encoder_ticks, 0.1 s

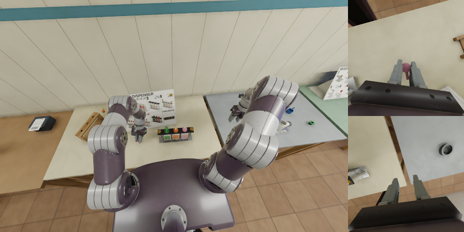R joints 41 16 44 78 0 42 145, 368 -455 1068, 0 1 -100, -10 -99 -1, 38. L joints -5 56 32 72 -16 47 -12, 387 204 889, -41 24 -88, 50 87 0, 22. Torso joints 844. Base. Camera 14 -11 1709, 56 -8 -82, -14 -99 0
2515,2231,2546,2935,2052,2531,3694,38,1991,2680,2413,2867,1869,2585,1916,22,844,0,0,2048

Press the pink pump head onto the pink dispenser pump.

2516,2230,2546,2936,2052,2530,3693,38,1950,2631,2415,2900,1841,2594,1888,0,844,0,0,2048
